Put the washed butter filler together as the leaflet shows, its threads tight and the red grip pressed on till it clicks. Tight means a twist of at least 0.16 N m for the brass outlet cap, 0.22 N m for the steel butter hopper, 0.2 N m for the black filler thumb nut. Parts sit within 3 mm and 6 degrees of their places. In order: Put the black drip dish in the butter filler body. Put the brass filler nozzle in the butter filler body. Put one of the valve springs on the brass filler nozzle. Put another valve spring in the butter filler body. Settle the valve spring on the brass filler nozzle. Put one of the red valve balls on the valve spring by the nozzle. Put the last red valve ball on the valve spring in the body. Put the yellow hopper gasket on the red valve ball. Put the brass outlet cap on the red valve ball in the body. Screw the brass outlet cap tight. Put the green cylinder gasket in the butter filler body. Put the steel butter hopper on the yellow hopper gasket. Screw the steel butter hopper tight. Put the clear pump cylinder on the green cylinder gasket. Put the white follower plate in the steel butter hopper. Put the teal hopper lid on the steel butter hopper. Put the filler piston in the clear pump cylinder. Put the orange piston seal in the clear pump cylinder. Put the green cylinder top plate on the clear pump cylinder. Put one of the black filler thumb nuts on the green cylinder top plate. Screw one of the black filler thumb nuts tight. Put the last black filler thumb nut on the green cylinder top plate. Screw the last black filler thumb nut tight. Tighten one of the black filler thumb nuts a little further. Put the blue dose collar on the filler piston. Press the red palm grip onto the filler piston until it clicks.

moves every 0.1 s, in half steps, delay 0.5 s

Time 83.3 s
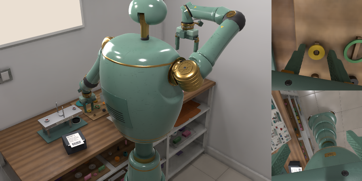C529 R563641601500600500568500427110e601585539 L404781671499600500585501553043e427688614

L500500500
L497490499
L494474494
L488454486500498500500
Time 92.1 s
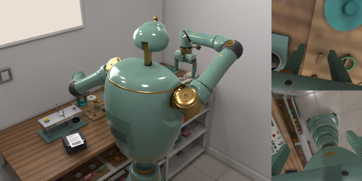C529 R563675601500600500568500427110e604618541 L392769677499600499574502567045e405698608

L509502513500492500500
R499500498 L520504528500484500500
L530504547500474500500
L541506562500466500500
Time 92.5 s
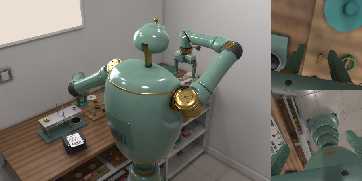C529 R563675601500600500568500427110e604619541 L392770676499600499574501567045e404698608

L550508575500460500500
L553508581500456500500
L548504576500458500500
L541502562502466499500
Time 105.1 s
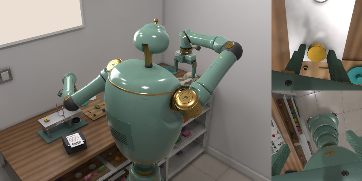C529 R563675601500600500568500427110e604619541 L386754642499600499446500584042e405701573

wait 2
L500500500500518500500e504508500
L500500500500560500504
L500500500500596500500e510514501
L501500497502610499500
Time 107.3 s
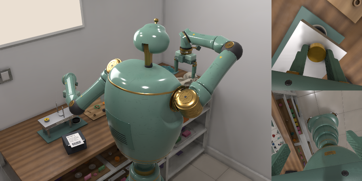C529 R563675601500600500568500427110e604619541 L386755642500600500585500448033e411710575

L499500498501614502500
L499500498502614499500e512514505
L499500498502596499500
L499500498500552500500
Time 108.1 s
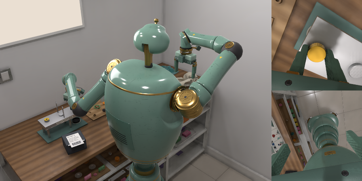C529 R563675601500600500568500427110e604619541 L386755642500600499432499426033e415715578

L499500498500500500509
hold
hold
L500498500500482500500
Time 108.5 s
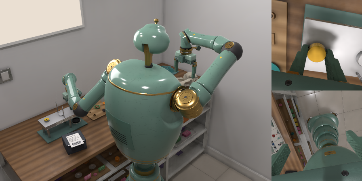C529 R563675601500600500568500427110e604619541 L386755642500600499423499437033e415715578

L500498500500440500500e498498496
L500498500500402500500
L500500500500388500500e494492494
L500500500500388500500
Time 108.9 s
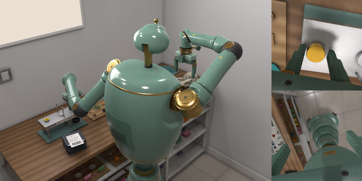C529 R563675601500600500568500427110e604619541 L386755641500600499422499437042e415715578

L500500500500386500500e494492494
L500498500500386500500
L500498500500386500500e493490495
L500498500499388498500
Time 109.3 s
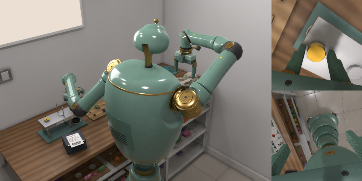C529 R563675601500600500568500427110e604619541 L386755642499600499462499407042e414714577

L500500500499388498500e493490495
L500500500500388500500
L502500499500386500500e495492496
L499498498500386500500
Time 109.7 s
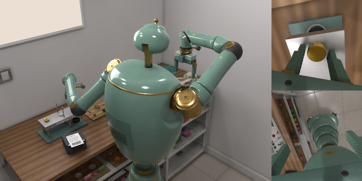C529 R563675601500600500568500427110e604619541 L386755642499600500552500415042e412712576

L500500500499386498500e494492497
L500500500499386498500
L500498500500388500500e493490495
L499498498500388500500
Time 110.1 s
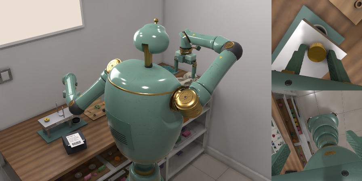C529 R563675601500600500568500427110e604619541 L386755642499600500598501481042e410709575

L501500497502386499500e495492496
L502500499502386499500
L500498500500388500500e495492498
L500498500499388498500
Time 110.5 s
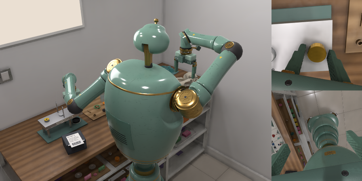C529 R563675601500600500568500427110e604619541 L386755642499600499580501560042e409707574

L500498500499386498500e494490497
L500500500500404500500
L500500500500446500500
hold
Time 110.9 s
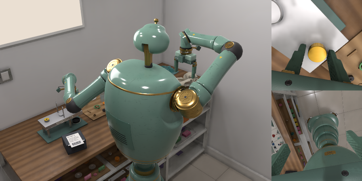C529 R563675601500600500568500427110e604619541 L386755642499600500509501600042e407705573

hold
L500498500500502500484
hold
hold
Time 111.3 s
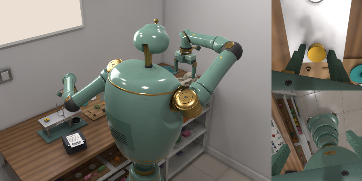C529 R563675601500600500568500427110e604619541 L386755642499600499447500585042e406703573

hold
L500500500500502500500
L500500500501536502500
L500500500503580501500e509512500
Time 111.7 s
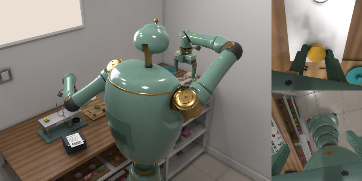C529 R563675601500600500568500427110e604619541 L386755642499600499446500584033e406702573

L499500498502606499500
L499500498500614500500e510516501
L499500498501614502500
L501500497501614502500e509514504
L501500497500612500500
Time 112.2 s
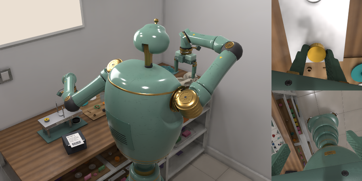C529 R563675601500600500568500427110e604619541 L386755642499600500472500596033e406703573

L501500497500612500500e509514504
L501500497500614500500
L501500497500614500500e509514504
L499500498500614500500
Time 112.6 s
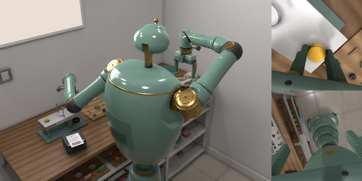C529 R563675601500600500568500427110e604619541 L386755642499600500553501585033e408706573

L499500498500614500500e509512504
L499500498501614502500
L499500498501612502500e511512503
L498500496500614500500
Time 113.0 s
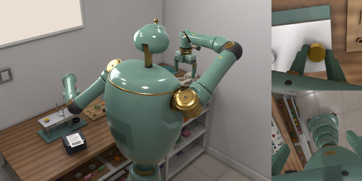C529 R563675601500600500568500427110e604619541 L386755642499600500598501518033e410709574

L498500496501614502500e509512504
L499500498501614502500
L499500498501612502500e510512506
L499500498501612502500
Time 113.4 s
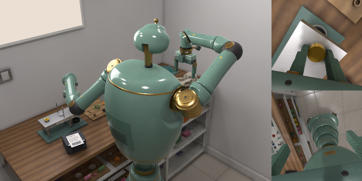C529 R563675601500600500568500427110e604619541 L386755642500600500580500439033e411711575

L499500498501614502500e512514505
L499500498501614502500
L499500498500610500500e510512506
L499500498500576500500
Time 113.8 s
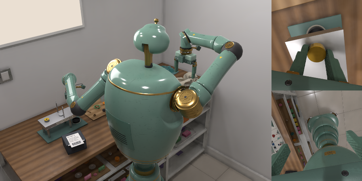C529 R563675601500600500568500427110e604619541 L386755642500600500519500402033e412712576

L499500498500532500500
hold
hold
L499500498500500500510
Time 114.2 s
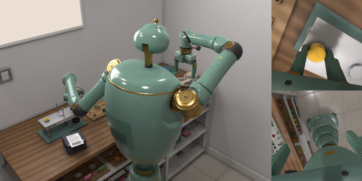C529 R563675601500600500568500427110e604619541 L386755642499600499433499426033e415715578

L499500498500500500509
hold
L500498500
L500498500502482499500
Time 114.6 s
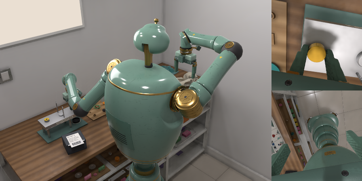C529 R563675601500600500568500427110e604619541 L386755642499600499423499437033e415715578

L500498500500440500500e498496496
L500500500500402500500
L500500500500388500500e493492495
L500500500500388500500
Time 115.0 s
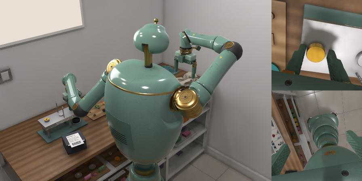C529 R563675601500600500568500427110e604619541 L386755641499600499423499437042e415715578

L500498500500388500500e491490496
L500498500499386498500
L500500500499386498500e494492497
L500500500500386500500
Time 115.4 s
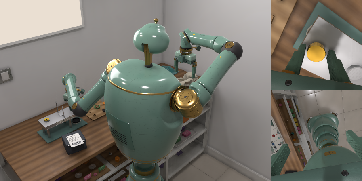C529 R563675601500600500568500427110e604619541 L386755642499600500462499407042e414714577

L500498500500388500500e495492496
L499498498500388500500
L500500500499386498500e494492497
L500500500499386498500
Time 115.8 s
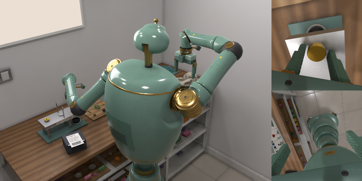C529 R563675601500600500568500427110e604619541 L386755642499600500543500410042e412712576

L502498499500386500500e493490495
L502498499500388500500
L499500498500388500500e494492497
L500500500499386498500
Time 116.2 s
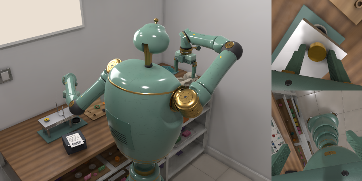C529 R563675601500600500568500427110e604619541 L386755642499600500598501481042e411710575

L500500500501386497500e495492498
L500498500502386499500
L499498498500388500500e495492496
L500498500500388500500
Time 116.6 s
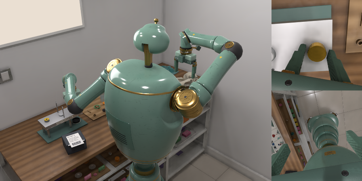C529 R563675601500600500568500427110e604619541 L386755642499600499580501560042e409707574

L500500500500386500500e494490497
L500500500500404500500
L502500499500448500500
L502498499500484500500
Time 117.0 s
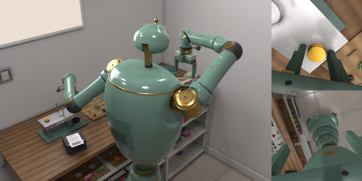C529 R563675601500600500568500427110e604619541 L386755642499600500519500598042e408706573

hold
hold
L500500500502500499460
L500500500502500499460
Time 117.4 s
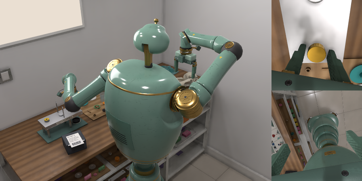C529 R563675601500600500568500427110e604619541 L386755642499600499447500585042e406703573

L499500498500500500460
hold
L499500498500516500500
L499500498500558500500e506510503
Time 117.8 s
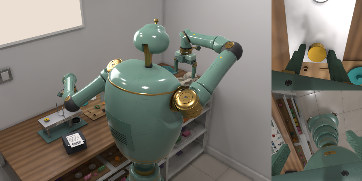C529 R563675601500600500568500427110e604619541 L386755642499600500446500584040e406703572

L499500498500592500500
L499500498500606500500e507512505
L499500498500608500500
L499500498501608502500e508512502
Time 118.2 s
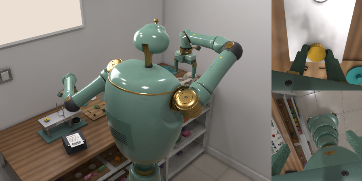C529 R563675601500600500568500427110e604619541 L386755642499600500447499585032e406703572

L499500498501608502500
L499500498501608502500e509514504
L499500498500608500500
L499500498500608500500e509512504
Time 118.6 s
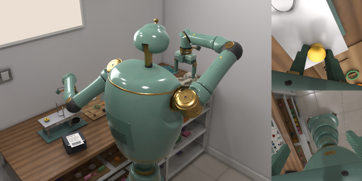C529 R563675601500600500568500427110e604619541 L386755642500600500510500599032e407705573

L499500498501608502500
L499500498501608502500e509512504
L499500498500608500500
L499500498500608500500e507512505
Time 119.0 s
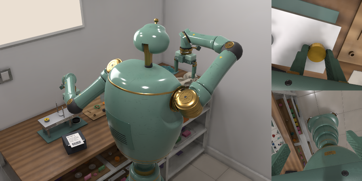C529 R563675601500600500568500427110e604619541 L386755642499600500578501562032e409707574

L499500498501608502500
L499500498501608502500e509512504
L499500498501608502500
L499500498501608502500e509512504
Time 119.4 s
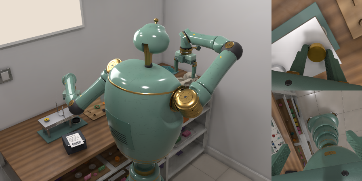C529 R563675601500600500568500427110e604619541 L386755642500600500597500478032e411710575

L499500498501600502500
L499500498501576502500
L499500498503556501500e508508502
L499500498503548501500
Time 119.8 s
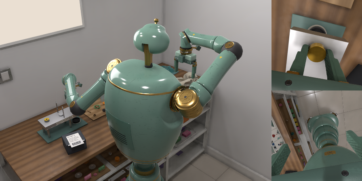C529 R563675601500600500568500427110e604619541 L386755642500600499561500420032e412711576

L499500498503548501500
L499500498500548500500e505506502
L499500498500546500500
L499500498500546500500
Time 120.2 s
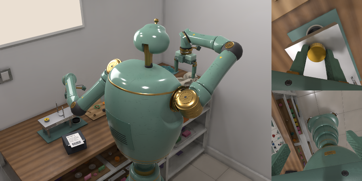C529 R563675601500600500568500427110e604619541 L386755642499600499501499400032e413713576

L499500498500540500500
L499500498500522500500
hold
L499500498500502500500
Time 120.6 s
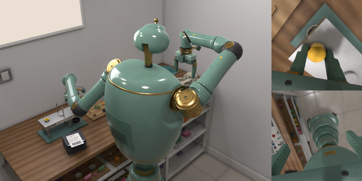C529 R563675601500600500568500427110e604619541 L386755642499600499466499406032e414714577

hold
hold
L499500498500508500500
L499500498500516500500
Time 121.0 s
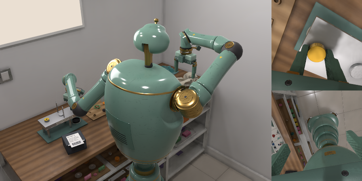C529 R563675601500600500568500427110e604619541 L386755642499600499446499416032e414714577

hold
L499500498500506500500
Le505506502
hold
hold
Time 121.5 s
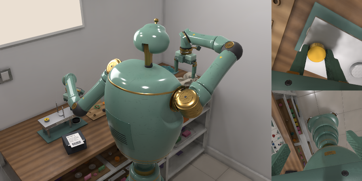C529 R563675601500600500568500427110e604619541 L386755642499600499442499419032e414714577

L499500498500508500500
L499500498500516500500
L499500498502514499500
hold
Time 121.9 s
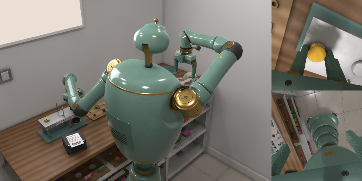C529 R563675601500600500568500427110e604619541 L386755642499600499440499420032e414715577

L499500498500502500500
hold
L499498498500502500500
L499498498500508500500
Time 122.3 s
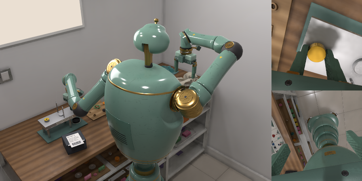C529 R563675601500600500568500427110e604619541 L386755642499600499435499424032e415715578

L499498498500516500500
hold
L499498498500506500500
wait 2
L499498498500502500528
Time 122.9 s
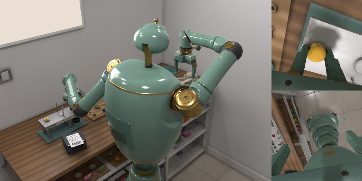C529 R563675601500600500568500427110e604619541 L386756642500600500433499426032e415715577

hold
hold
L500500500
L500490500500496500500
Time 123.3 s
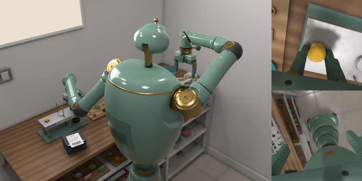C529 R563675601500600500568500427110e604619541 L386756642500600500429499430033e415715577

L500474500500490500500
L507466508500472500500e479478500
L517470523500450500500e478478510
L526482536500430500500e476476520
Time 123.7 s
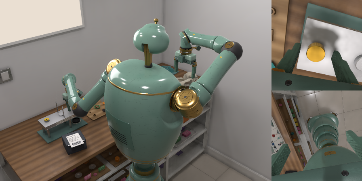C529 R563675601500600500568500427110e604619541 L386755641500600500428499430061e415715577

L533490544500420500500e478476526
L537496548500416500500e481480533
L537500548500414500500e484484538
L536506549499414498500e489488538
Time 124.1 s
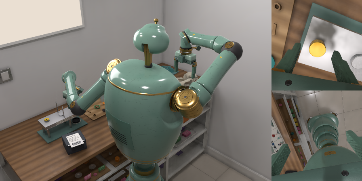C529 R563675601500600500568500427110e604619541 L387750644499600500444499417061e411711578

L535512547499414498500e494492540
L535518547500414500500e499498539
L535524544502414499500e505504538
L532528542502414499500e507506537
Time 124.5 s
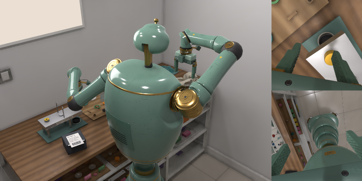C529 R563675601500600500568500427110e604619541 L395749654499600499502500400061e407707584

L532528542500414500500e511508537
L531532540500414500500e514512538
L530534538500414500500e517514536
L529536537500414500500e519516535
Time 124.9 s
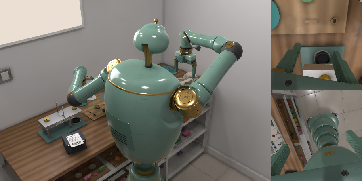C529 R563675601500600500568500427110e604619541 L401752663499600499554500416061e406705591

L530536538502414499500e524518535
L529538537502414499500e525518534
L526538536501414502500e528518535
L524536532501430502500
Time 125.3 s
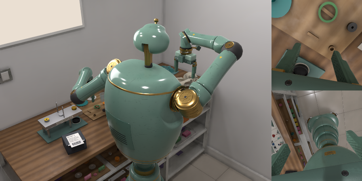C529 R563675601500600500568500427110e604619541 L408760672499600499596501472061e409708601

L521528525502458499500
L513518516502480499500
L506508506
hold
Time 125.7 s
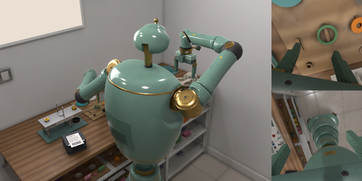C529 R563675601500600500568500427110e604619541 L413768679499600499596501527061e413711607

hold
hold
hold
L500512500
